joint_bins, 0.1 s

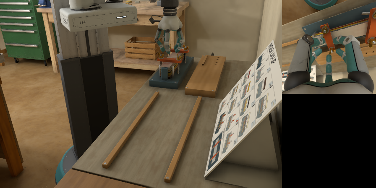R joints -48 23 129 0 28 -16, 328 298 120, 0 0 -100, 44 90 0, 48, tips 0 -31 147, 30 -9 146, 18 25 147, -20 27 147, -29 -9 147. Torso joints 815. Camera 1382 -328 491, -82 37 -44, 43 90 -5

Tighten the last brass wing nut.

128 124 135 129 125 89 74 128 128 128 128 128 128 128 128 128 128 128 128 128 128 128 128
